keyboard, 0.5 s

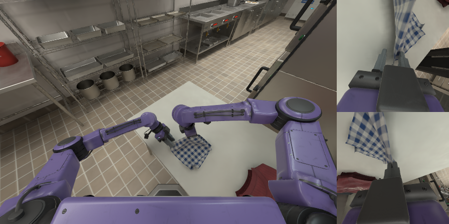R 136 557 282, 37 93 6, -13 -1 99, 3. L 21 651 276, 61 73 -31, -12 -30 -95, 36. Base. Head 0 52. Camera 689, 0 79 62, 100 0 0

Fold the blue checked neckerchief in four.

L> d14 s14 k10 e8 l1
